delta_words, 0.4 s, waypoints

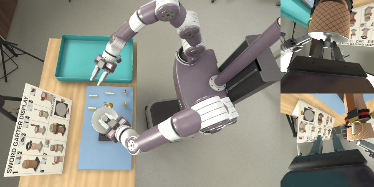R -164 860 377, -48 57 -67, 81 1 -58, 34. L -104 819 177, -62 57 53, -65 0 -76, 29. Base. Camera 1942, 6 94 34, 100 -6 0

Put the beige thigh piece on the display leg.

R right 0 L down 21 near 1 close 10 B500500500
